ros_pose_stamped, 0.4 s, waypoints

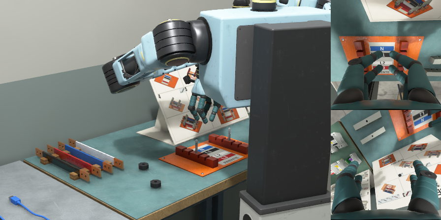R 519 -181 1139, 0 0 -100, 0 100 0, 112, tips 19 -66 131, 19 66 131, -19 66 131, -19 -66 131. L 375 13 963, 0 0 -100, 40 -92 0, 13, tips 19 15 131, 19 -14 131, -19 -14 131, -19 14 131. Base. Camera -1163 702 1511, 90 -32 -30, -34 -94 0
right_pose: {position: {x: 0.5192, y: -0.1809, z: 1.1386}, orientation: {x: 0.000, y: -1.000, z: 0.000, w: 0.001}}
right_gripper: {position: 0.1117}
right_thumb: {thumb_x: 0.0186, thumb_y: -0.0659, thumb_z: 0.1311}
right_index: {index_x: 0.0186, index_y: 0.0657, index_z: 0.1312}
right_middle: {middle_x: -0.0186, middle_y: 0.0657, middle_z: 0.1312}
right_ring: {ring_x: -0.0186, ring_y: -0.0657, ring_z: 0.1312}
left_pose: {position: {x: 0.3754, y: 0.0132, z: 0.9632}, orientation: {x: 0.979, y: 0.206, z: 0.001, w: 0.001}}
left_gripper: {position: 0.0127}
left_thumb: {thumb_x: 0.0186, thumb_y: 0.0147, thumb_z: 0.1311}
left_index: {index_x: 0.0186, index_y: -0.0142, index_z: 0.1305}
left_middle: {middle_x: -0.0186, middle_y: -0.0145, middle_z: 0.1311}
left_ring: {ring_x: -0.0186, ring_y: 0.0141, ring_z: 0.1309}
base: {forward: 0.0000, left: 0.0000, turn_left: 0.000}

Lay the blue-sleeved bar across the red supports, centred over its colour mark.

right_pose: {position: {x: 0.5190, y: -0.1797, z: 1.1388}, orientation: {x: 0.000, y: -1.000, z: 0.000, w: 0.000}}
left_pose: {position: {x: 0.3963, y: 0.1926, z: 0.9518}, orientation: {x: 0.979, y: 0.206, z: 0.000, w: 0.000}}
left_gripper: {position: 0.0131}
left_thumb: {thumb_x: 0.0186, thumb_y: 0.0148, thumb_z: 0.1316}
left_index: {index_x: 0.0186, index_y: -0.0146, index_z: 0.1306}
left_middle: {middle_x: -0.0186, middle_y: -0.0142, middle_z: 0.1306}
left_ring: {ring_x: -0.0186, ring_y: 0.0145, ring_z: 0.1311}
base: {forward: -0.0001, left: -0.0003, turn_left: 0.000}
